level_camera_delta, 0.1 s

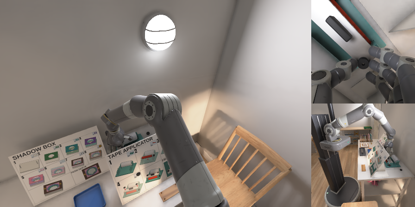R -228 841 556, 1 100 0, -28 0 -96, 22, tips 0 -23 176, 30 19 178, 0 22 178, -30 17 178. Base. Camera 937, 0 64 77, 100 0 0

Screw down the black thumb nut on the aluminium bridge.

R500500500500502500483t500514495i500496498m500491497r500494498 B500500500
